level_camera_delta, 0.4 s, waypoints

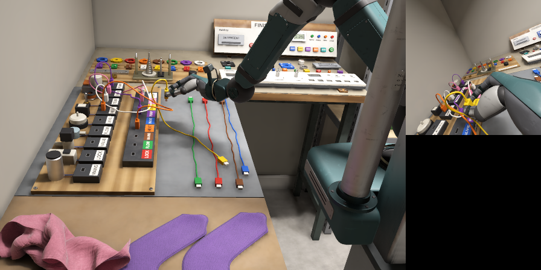R -72 482 1104, -92 39 -2, -3 -1 100, 5, tips 15 33 124, 15 61 126, 7 44 64. Base. Camera 608, 3 49 87, 100 -6 0

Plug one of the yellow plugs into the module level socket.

R466512577501506500495t502513496i502487495m500500499 B500500500
